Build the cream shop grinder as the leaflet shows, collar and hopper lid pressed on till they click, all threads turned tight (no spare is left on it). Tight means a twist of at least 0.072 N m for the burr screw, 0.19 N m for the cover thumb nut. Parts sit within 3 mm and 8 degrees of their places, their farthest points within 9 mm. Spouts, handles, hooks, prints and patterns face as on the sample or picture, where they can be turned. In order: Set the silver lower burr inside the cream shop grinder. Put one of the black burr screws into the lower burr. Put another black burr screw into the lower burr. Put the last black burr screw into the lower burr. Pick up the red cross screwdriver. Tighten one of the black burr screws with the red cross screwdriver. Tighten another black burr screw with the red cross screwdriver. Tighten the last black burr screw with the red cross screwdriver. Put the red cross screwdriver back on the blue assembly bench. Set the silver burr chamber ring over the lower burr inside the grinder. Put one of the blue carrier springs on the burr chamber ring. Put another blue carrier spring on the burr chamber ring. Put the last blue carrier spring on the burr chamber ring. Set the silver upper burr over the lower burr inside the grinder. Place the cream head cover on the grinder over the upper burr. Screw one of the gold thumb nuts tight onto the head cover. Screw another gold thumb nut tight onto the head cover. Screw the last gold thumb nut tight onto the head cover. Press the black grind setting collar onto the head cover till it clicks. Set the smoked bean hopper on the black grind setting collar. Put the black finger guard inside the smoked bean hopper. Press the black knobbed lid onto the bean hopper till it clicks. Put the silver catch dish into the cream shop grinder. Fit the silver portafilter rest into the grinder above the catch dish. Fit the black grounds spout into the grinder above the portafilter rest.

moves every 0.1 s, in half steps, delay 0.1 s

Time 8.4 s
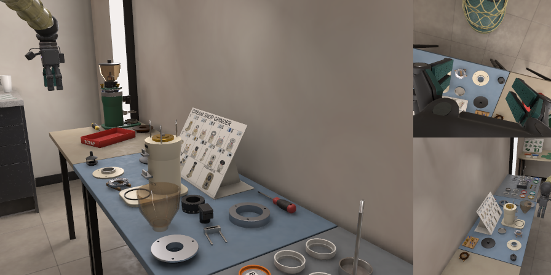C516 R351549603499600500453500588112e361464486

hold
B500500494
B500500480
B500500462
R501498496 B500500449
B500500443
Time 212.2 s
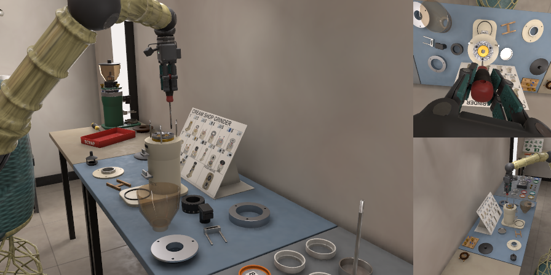C516 R463546587502600501458500591030e435483470

R500496500499396501500e539548490
R499498501499398501500
R500498500500404500500e534542496
R500496500500428500500
R500498500500454500500
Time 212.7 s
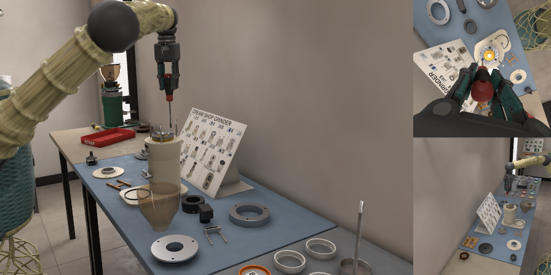C516 R463545587500600503402500520030e445496467

R499500501500476500500
hold
hold
hold
R499506501
R500512500
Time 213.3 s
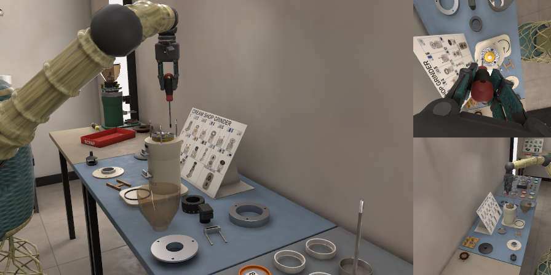C516 R463545587500600503400499504030e447498467

R499518499
R499522499
R497520500499506501500
R499514501499516501500e503504500
R499506501500528500500e499498499
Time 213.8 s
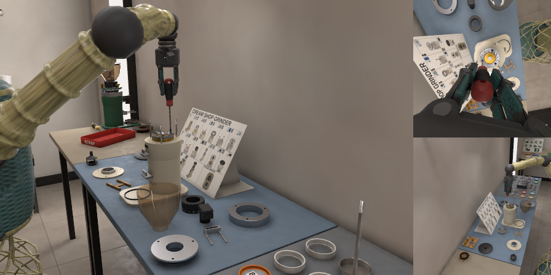C516 R463550587499600502400499506030e448499466

R499504501501542501500
R499504501501564501500
R499502501500582500500e475468504
R499502501500596500500
R499502501500604500500e464456510
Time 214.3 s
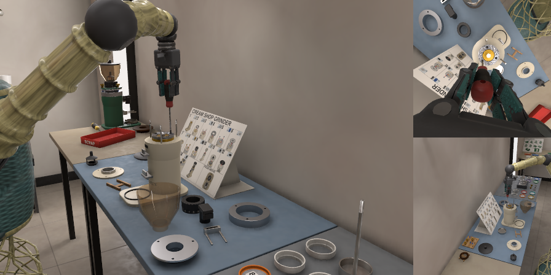C516 R463550587500600502411499546030e444494466

R499502501500606500500
R500502503500608500500e458452519
R500502503499608499500
R500502503499610499500e452450526
R499502501499610499500
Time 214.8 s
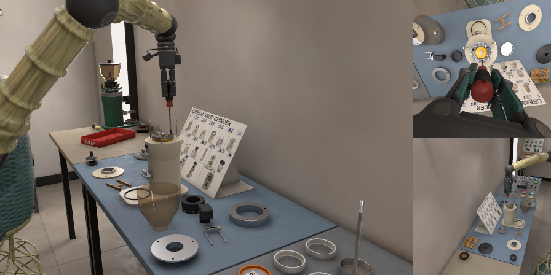C516 R462550587502600500502500600030e432481471

R500502500499606499500e448452531
R501502501499584499500
R501502501499558499500
R500502500499530499500
R500502500499510499500
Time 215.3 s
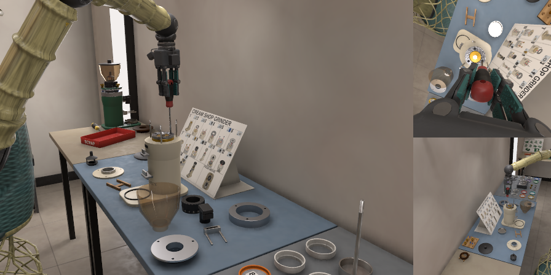C516 R462551587501600498573501568030e420470478

hold
hold
R500500500
R500494500
R500478500e499500499
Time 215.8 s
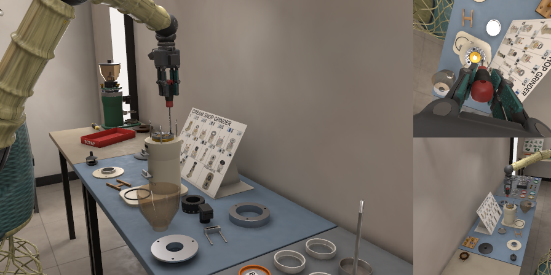C516 R462551587501600498579501562030e419469478

R500460500e494496497
R499438499e487490496
R504430498501500501500e487492494
R525434490506502503500e498502485
R549446479509502505500e514514475
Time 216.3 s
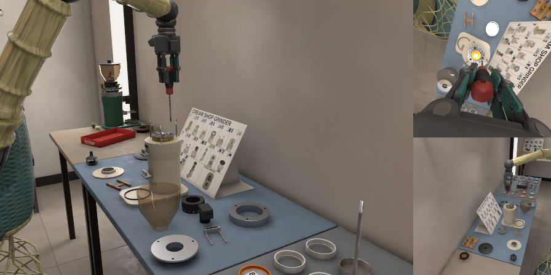C516 R464537587500600499579501561030e417468477

R571464467513502506500e529526465
R583486459516504509500e540536456
R586510453516504509500e545544454
R584528452515504508500e545546454
R580540454515504508500e543548455
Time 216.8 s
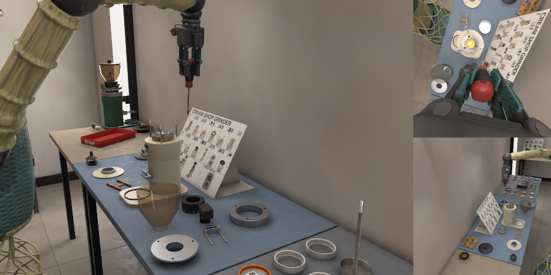C516 R482531578493599511581499559030e426476467

R580546454515502508500e540550458
R580550451513502506500e541554461
R578548452513504506500e539554463
R577548454513504506500e540554468
R577550454515504508500
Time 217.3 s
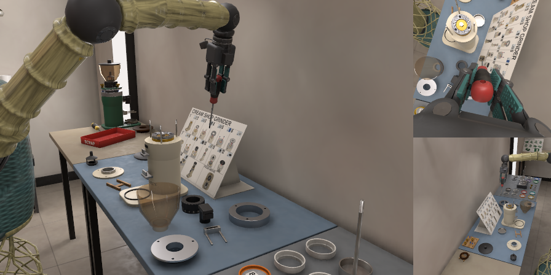C516 R507545563486596526583498556030e437490456

R579550455515502508500
R579548455513502509500
R573554461512504508500e536558490
R566562469513504506500e538562491
R561572474513502506500e537562495
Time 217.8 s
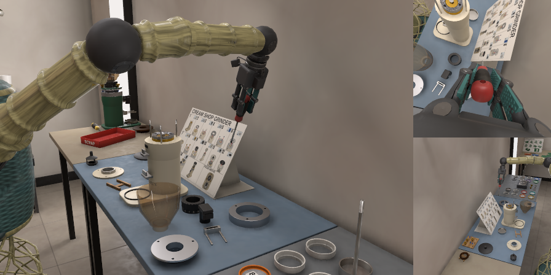C516 R529560551478590538585498553030e448506451

R556584478510502507500e535560500
R550590486510504507500e534560504
R549588491510504507500e533562508
R549588493512502508500
R550590499515502508500
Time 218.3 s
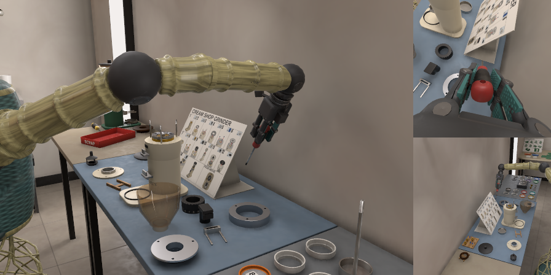C516 R542581547474584547586499551030e458523452

R549592512515504508500
R545590519513504509500
R538586529513504509500e533580547
R530578535512504508500e528576544
R518558530509502505500
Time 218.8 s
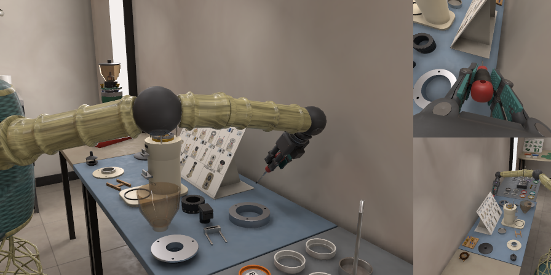C516 R557609551467574559588500548030e468544463

R510534522506500503500
R502514513
hold
hold
hold
R499496501501502501500
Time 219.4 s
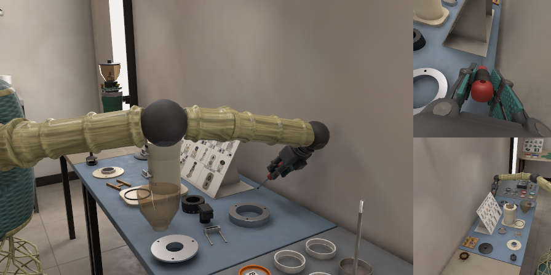C516 R559616554466571562588500548030e471553469

R499498501501502501507
R497502500
R497506500
R500514497497498497500
R503522494493498496500
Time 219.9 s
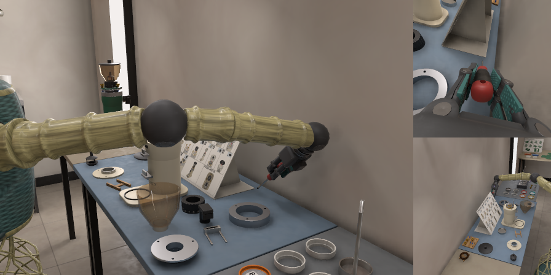C516 R559617555466570563588501547030e471553469

R505530488485500492500
R509536481477502487500
R513540477469502483500
R512546475464500480500
R510550480458498478500
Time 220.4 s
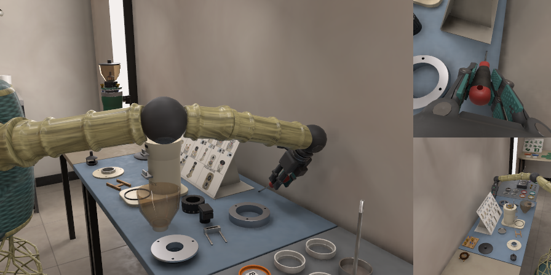C516 R560624551471579554588500547032e471551471

R509548484456500477500e497466533
R506542487458500478500
R505538488462500479500
R504536493465500482500
R501532496469500483500
